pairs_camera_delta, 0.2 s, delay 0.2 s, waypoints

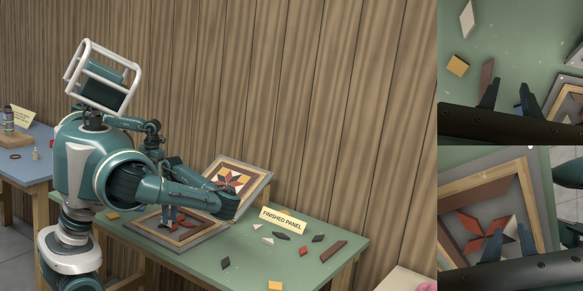R -179 268 1854, -8 95 31, -67 18 -72, 28. L -286 123 2149, -8 94 32, 78 26 -57, 36. Base. Camera 923, 8 -94 -32

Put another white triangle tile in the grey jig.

R: position x=-12 y=+7 z=+13 rotation rx=+0.3 ry=-3.4 rz=-1.2 grip=-2 | L: position x=+0 y=+0 z=+0 rotation rx=+0.1 ry=+0.0 rz=-0.2 | base forward=+0 left=+0 turn_left=+0.0
